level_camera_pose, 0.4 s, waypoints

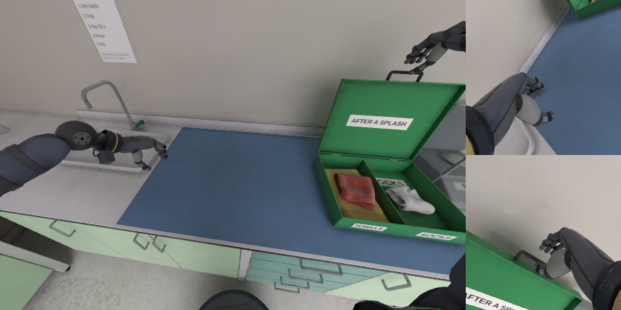R 614 138 598, 7 87 49, 12 -50 86, 31, tips 15 24 124, 21 70 125, 4 71 125, -13 71 121, -28 73 109. L -278 402 393, 10 99 10, -68 14 -72, 45, tips 15 -17 124, 21 -77 125, 4 -77 126, -13 -78 122, -28 -80 109. Base. Head -6 43. Camera 1478, 0 68 73, 100 0 0
R653534399507587549512450586031t500500500i500500500m500500500r500500500l500500500 L430601348510599510432514428045t500500500i500500500m500500500r500500500l500500500 B500500500 E500500

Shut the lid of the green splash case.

R654539402507587549512450586030t500499500i500498500m500499500r500499500 L430601348510599510432514428046r500501500
